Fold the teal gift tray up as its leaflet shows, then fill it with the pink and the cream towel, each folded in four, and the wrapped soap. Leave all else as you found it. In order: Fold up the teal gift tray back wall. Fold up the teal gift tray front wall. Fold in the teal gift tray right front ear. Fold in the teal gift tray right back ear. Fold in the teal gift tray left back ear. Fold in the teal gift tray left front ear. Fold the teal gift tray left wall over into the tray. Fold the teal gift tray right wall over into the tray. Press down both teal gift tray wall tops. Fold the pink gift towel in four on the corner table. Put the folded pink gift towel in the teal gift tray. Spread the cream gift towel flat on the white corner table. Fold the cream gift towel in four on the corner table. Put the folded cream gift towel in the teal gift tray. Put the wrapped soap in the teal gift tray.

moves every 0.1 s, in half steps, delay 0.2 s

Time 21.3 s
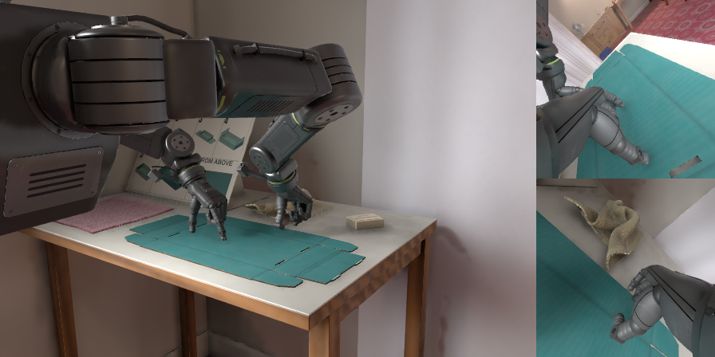C512 R510584507494599491559511580028t513511591i513566591m505537563r492534556l482533550e519504426 L465584505500600499419501559056t513509603i513415605m505464563r491467556l482467550e383509505

hold
R499498498
hold
hold
hold
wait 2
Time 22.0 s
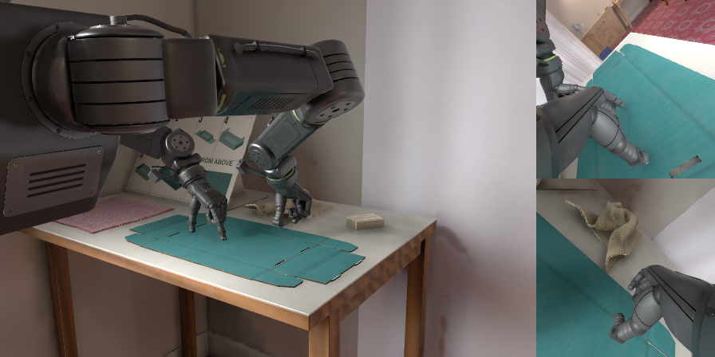C512 R510582506494599491559511580029t513511591i513568592m505537563r492534556l482533550e520503425 L465584505501600499419501559056t513509603i513415605m505464563r491467556l482467550e383509505

hold
Li499509502
hold
hold
hold
hold
Lt501498500
hold
hold
hold
hold
hold
hold
hold
Li500508501
hold
hold
hold
Li500509502
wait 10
Li500509502
hold
hold
hold
hold
hold
Lt501498500
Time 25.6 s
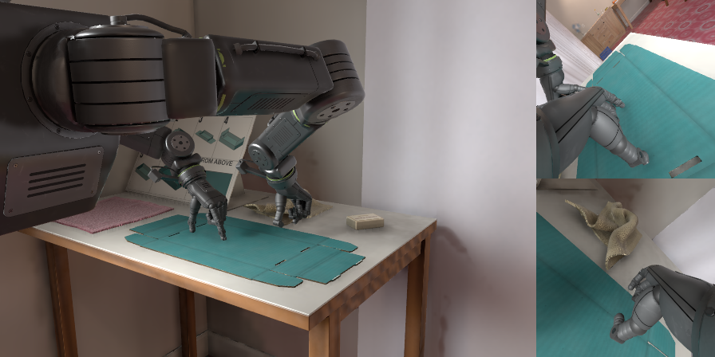C512 R510582506494599491559511580029t513511591i513568592m505537563r492534556l482533550e520503425 L465584505501600499419501559056t513508602i513416605m505464563r491467556l482467550e383509505

hold
hold
hold
Lt502499501
hold
hold
hold
hold
Lt502499500
hold
hold
hold
Lt503499500
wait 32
Li499509501
hold
hold
hold
hold
hold
R500500500
R501500502497500503500 Li500509502
R503500507493502505500
R505500511490502507500
